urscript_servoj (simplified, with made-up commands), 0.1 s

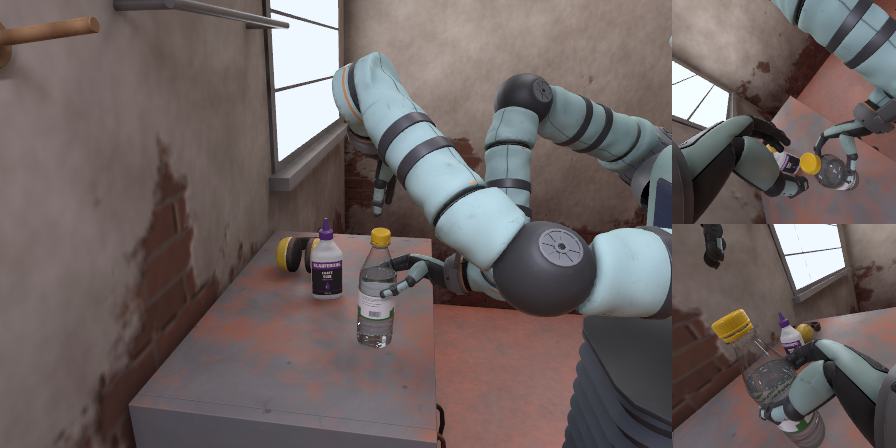R joints 128 9 -126 102 -156 102 15, 544 10 1021, 88 32 -36, 34 -94 0, 50, tips 10 8 105, 18 70 105, 4 71 105. L joints 89 33 -32 68 135 -116 -2, 544 34 1169, 6 -4 -100, 8 100 -3, 44, tips 13 -11 104, 20 -67 105, 5 -67 105. Torso joints 252. Camera 488 734 1383, 17 -93 -33, -98 -18 -1
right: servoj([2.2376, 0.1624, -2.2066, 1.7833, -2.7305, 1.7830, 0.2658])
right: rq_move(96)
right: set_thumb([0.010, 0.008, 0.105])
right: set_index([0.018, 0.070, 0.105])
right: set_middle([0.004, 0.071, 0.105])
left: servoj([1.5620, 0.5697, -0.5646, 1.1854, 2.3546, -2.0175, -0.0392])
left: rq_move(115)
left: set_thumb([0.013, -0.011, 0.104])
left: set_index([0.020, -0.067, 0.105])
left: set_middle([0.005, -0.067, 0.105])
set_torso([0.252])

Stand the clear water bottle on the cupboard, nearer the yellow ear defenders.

right: servoj([2.2552, 0.1787, -2.1990, 1.7933, -2.7211, 1.7777, 0.2549])
right: rq_move(144)
right: set_thumb([0.013, 0.035, 0.101])
right: set_index([0.016, 0.052, 0.102])
right: set_middle([0.004, 0.060, 0.103])
left: servoj([1.4947, 0.6808, -0.5066, 1.3709, 2.2654, -1.9155, 0.0296])
left: rq_move(116)
left: set_index([0.020, -0.068, 0.105])
